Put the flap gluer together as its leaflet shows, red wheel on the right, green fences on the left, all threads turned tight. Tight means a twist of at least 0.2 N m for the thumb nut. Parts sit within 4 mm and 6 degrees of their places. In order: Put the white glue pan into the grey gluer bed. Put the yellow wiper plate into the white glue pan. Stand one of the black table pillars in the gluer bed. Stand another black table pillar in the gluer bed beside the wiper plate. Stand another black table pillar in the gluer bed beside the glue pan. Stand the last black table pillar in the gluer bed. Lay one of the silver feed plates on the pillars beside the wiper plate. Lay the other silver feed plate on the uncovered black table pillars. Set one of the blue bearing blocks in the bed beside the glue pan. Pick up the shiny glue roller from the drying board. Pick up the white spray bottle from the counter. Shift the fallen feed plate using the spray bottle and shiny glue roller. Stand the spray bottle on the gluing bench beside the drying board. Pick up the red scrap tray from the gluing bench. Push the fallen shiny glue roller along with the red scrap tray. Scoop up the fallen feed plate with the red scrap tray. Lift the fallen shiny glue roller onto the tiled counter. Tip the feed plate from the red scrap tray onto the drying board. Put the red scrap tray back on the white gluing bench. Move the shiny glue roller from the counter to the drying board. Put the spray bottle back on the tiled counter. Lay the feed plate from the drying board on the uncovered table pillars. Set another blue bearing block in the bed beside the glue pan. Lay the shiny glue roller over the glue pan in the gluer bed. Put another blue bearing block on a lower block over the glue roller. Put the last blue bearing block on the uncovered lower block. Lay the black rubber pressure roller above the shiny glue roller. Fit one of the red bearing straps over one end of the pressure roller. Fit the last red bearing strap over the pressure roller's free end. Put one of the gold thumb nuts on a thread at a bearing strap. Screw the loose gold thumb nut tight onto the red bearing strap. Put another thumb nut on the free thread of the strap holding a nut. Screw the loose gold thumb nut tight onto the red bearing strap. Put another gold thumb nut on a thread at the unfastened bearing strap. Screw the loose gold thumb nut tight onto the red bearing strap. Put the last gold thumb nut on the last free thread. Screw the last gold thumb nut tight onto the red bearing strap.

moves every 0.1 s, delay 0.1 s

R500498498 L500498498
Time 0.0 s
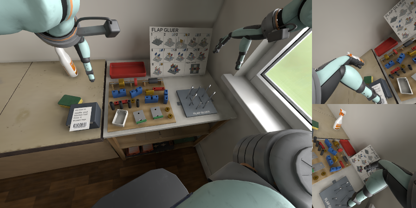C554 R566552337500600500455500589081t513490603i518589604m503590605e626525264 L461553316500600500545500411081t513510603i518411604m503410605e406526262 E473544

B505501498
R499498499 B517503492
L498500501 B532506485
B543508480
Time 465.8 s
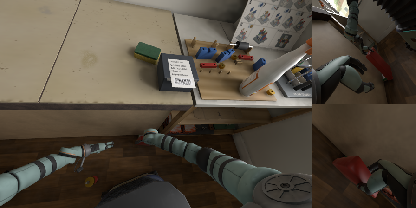C561 R528706286514590458508541591002t510528603i518544604m502542602e574613252 L465693272534593515416537461035t512485604i518437605m504437605e413599224 E478536

R500498500
hold
hold
R500497500
R501495499502500501500
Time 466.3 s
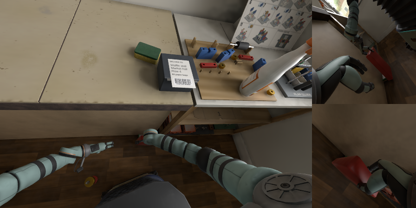C561 R528706286514590459507540591002t510528603i518544604m502542602e574613252 L465693272534593515416537461035t512485604i518437605m504437605e413599224 E478536

R502494499
R504494500502500502500t505528487i499490496m503491494
R505495500502501503500
R507496500502501503500
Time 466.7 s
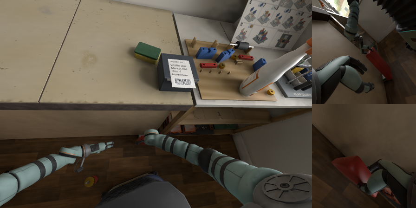C561 R528704285513591460506540592002t510528603i518543604m502542602e576613251 L465693272534593515416537461035t512485604i518437605m504437605e413599224 E478536

R508497500501501504500
R509498500501501505500
R508498500501501505500
R509499499501501505500
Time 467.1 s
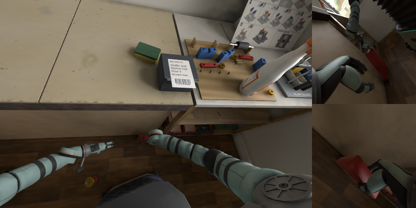C561 R531704285507592461505539592002t512528603i519543604m502542602e581612250 L465693272534593515416537461035t512485604i518437605m504437605e413599224 E478536

R509499498500501505500
R509499499500501505500
R509500499500501505500e510496503
R509500500500501505500
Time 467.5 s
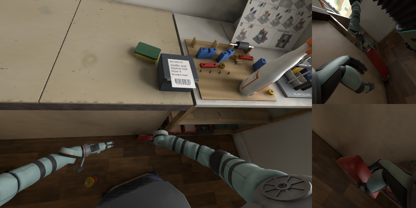C561 R535704285500592461504539592002t512528603i519543604m502542602e587610249 L465693272534593515416537461035t512485604i518437605m504437605e413599224 E478536

R508500500500501505500
R509500500501500505500
R508500500501500504500
R506500500500500503500
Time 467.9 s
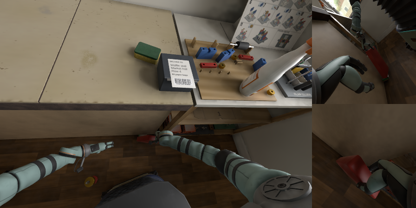C561 R539705285492592461502539592002t512528603i519543604m502542602e591608250 L465693272534593515416537461035t512485604i518437605m504437605e413599224 E478536

R503500500500500502500
hold
hold
hold
